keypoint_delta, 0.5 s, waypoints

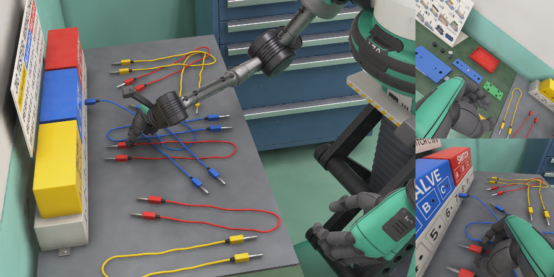R -225 898 1140, -57 82 -2, 1 3 100, 13, tips 15 27 124, 15 67 125, 6 43 74, -10 40 66, -21 39 60. L 157 621 582, -47 57 68, 57 -40 72, 25, tips 15 -26 124, 21 -67 126, 4 -67 125, -12 -68 122, -27 -69 109. Base. Camera 939, -2 62 78, 100 3 0

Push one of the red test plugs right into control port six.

R486499505515509500514509491t500500500i500500500m500500500r500500500l500500500 L500500500502498503497502497m500500500r500500500l500500500 B500500500
